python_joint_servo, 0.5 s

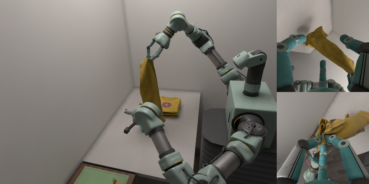R joints 137 26 -86 81 -106 102 24, 529 -72 520, 60 30 -74, -78 0 -63, 1, tips 0 -6 147, 8 7 148, -8 6 143. L joints 91 62 -58 106 -92 81 26, 516 210 329, 41 -70 -58, 89 18 41, 88, tips 0 52 146, 45 -26 147, -45 -26 147. Torso joints 253. Base. Camera 242 904 871, 31 -82 -48, -95 -31 -10
right.servo_j([2.390, 0.462, -1.493, 1.420, -1.855, 1.781, 0.418])
right.gripper.move(0.001)
right.move_thumb(0.000, -0.006, 0.147)
right.move_index(0.008, 0.007, 0.148)
right.move_middle(-0.008, 0.006, 0.143)
left.servo_j([1.591, 1.078, -1.008, 1.851, -1.600, 1.407, 0.447])
left.gripper.move(0.088)
left.move_thumb(0.000, 0.052, 0.146)
left.move_index(0.045, -0.026, 0.147)
left.move_middle(-0.045, -0.026, 0.147)
torso.move(0.253)
base.move(0.000, 0.000, 0.000)

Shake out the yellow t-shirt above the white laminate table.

right.servo_j([2.478, 0.436, -1.459, 1.334, -1.891, 1.776, 0.506])
right.gripper.move(0.038)
right.move_thumb(0.000, 0.026, 0.124)
right.move_index(-0.030, -0.017, 0.111)
right.move_middle(0.019, -0.011, 0.119)
left.servo_j([1.502, 1.135, -0.892, 1.944, -1.496, 1.221, 0.533])
left.gripper.move(0.089)
left.move_index(0.044, -0.025, 0.147)
left.move_middle(-0.046, -0.026, 0.147)
